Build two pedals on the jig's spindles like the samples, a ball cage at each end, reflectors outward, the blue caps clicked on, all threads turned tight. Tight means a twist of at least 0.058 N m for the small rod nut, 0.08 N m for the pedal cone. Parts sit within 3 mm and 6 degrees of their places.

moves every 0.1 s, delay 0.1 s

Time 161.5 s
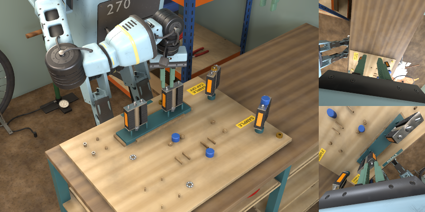C539 R506691512500600500402500482015e438650478 L587647557500600499563500422032e597625626

R500498501501442500500e500489497
R500499500500442500500
R500501500500442500500
R500500500500442500500
R500500500500442500500
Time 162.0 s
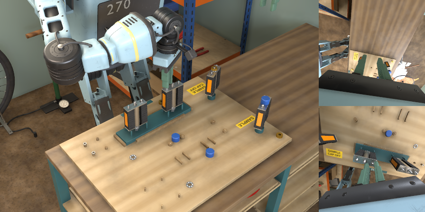C539 R506690513500600500469500405015e438645477 L587647557500600499563500422032e597625626

R500500500500443500500
R500500500500442500500e500491499
R500500499500443500500
R500500499500442500500
R499501500500443500500
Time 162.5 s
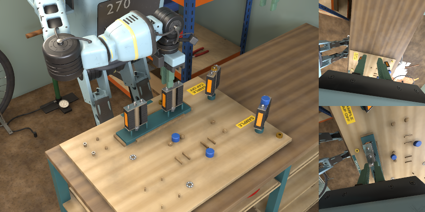C539 R506690513500600501568500426015e438641476 L587646557500600499563500422032e597624626

R500499500500443500500
R500499500500442500500
R500500500500442500500
R500502500500442500500e500494499
R500503500500443500500
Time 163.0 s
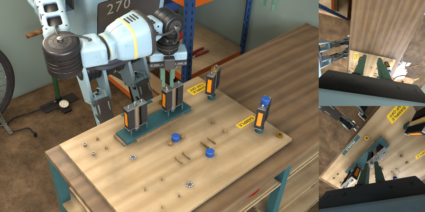C539 R505690513500600501597500524015e438640476 L587647557500600499563500422032e597624626

R500505500500443500500
R500507500500443500500
R500507500500443500500
R500505500500448500500
R500503500500458500500e500495499
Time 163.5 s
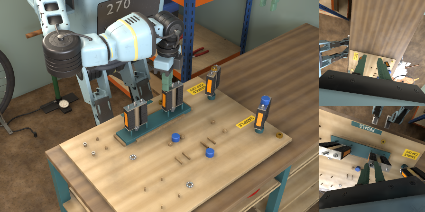C539 R505693513500600500528500596015e438638476 L587647557500600499563500422032e597624626

R500501500500472500485
R500500500500488500500
hold
hold
R500499500500510500500
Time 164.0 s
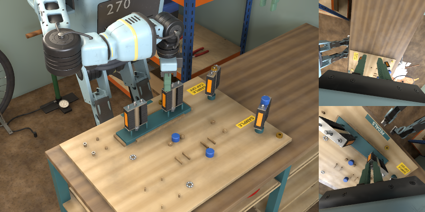C539 R506694513500600500495500600009e438637475 L587647557500600499563500422032e597625626

R500500500500527500500
R500500500500542500500
R500500500500551500500
R500500500500556500500
R500500500500558500500e499503500
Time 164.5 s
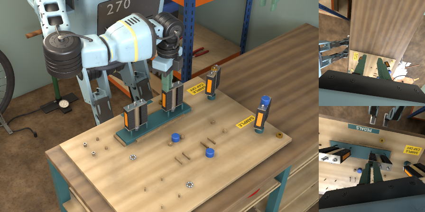C539 R506694513500600500557500582009e438639476 L587646557500600499563500422032e597624626

R500500500500557500500
R500500501500557500500
R500500501500557500500
R500500501500558500500
R500500500500558500500e500504501
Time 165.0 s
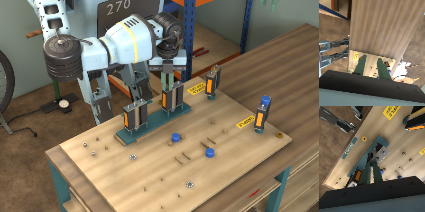C539 R506694513500600500600500491009e438642476 L587647557500600499563500422032e597625626

R500500500500558500500
R500500500500557500500
R500500501500557500500
R500500501500558500500
R500500500500558500500e500505501
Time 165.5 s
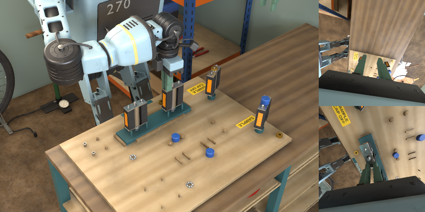C539 R505694513500600500540500408009e437646477 L587647557500600499563500422032e597624626

R501500500500557500500
R500500500500558500500
R500500501500558500500
R500500500500557499500e499507502
R500500500500558499500
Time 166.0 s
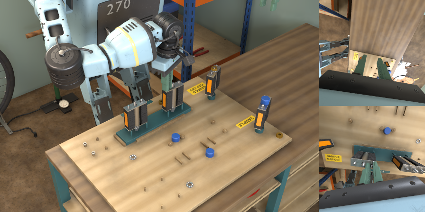C539 R505694513500600500440500420009e438650478 L587647557500600499563500422032e597625626

R500499500500559500500
R500499501500558500500
R501499500500557500500e501507503
R500500500500552500500e500498499
R500499500500542500500e499492497
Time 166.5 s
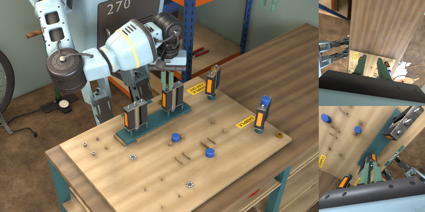C539 R506694513500600500401500514009e438654479 L587646557500600499563500422032e597624626

R500499500500528500500
R500499500
R500500500500503500500
hold
hold
